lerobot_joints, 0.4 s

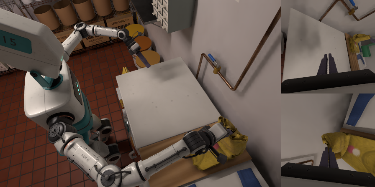R joints 104 62 -99 65 95 -44 -91, 713 -496 213, 79 5 -61, -61 -4 -79, 4. L joints 94 50 -94 91 115 -47 -141, 590 115 134, 33 -65 -68, -1 -73 69, 6. Torso joints 342. Base. Camera 333 -638 947, 13 57 -82, 92 -37 -11
{"right_j1.pos": 104.0, "right_j2.pos": 61.6, "right_j3.pos": -99.2, "right_j4.pos": 65.0, "right_j5.pos": 95.1, "right_j6.pos": -43.6, "right_j7.pos": -90.5, "right_grip.pos": 3, "left_j1.pos": 93.6, "left_j2.pos": 49.7, "left_j3.pos": -93.8, "left_j4.pos": 90.8, "left_j5.pos": 114.6, "left_j6.pos": -46.5, "left_j7.pos": -141.2, "left_grip.pos": 5, "t1.pos": 342.4, "forward.pos": 0.0, "left.pos": 0.0, "turn_left.pos": 0.0}

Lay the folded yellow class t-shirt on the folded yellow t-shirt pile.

{"right_j1.pos": 107.4, "right_j2.pos": 68.1, "right_j3.pos": -104.2, "right_j4.pos": 77.1, "right_j5.pos": 87.6, "right_j6.pos": -41.7, "right_j7.pos": -79.7, "right_grip.pos": 1, "left_j1.pos": 93.8, "left_j2.pos": 49.7, "left_j3.pos": -93.7, "left_j4.pos": 90.8, "left_j5.pos": 114.6, "left_j6.pos": -46.6, "left_j7.pos": -141.0, "left_grip.pos": 6, "t1.pos": 341.2, "forward.pos": -0.1, "left.pos": 0.0, "turn_left.pos": 0.0}
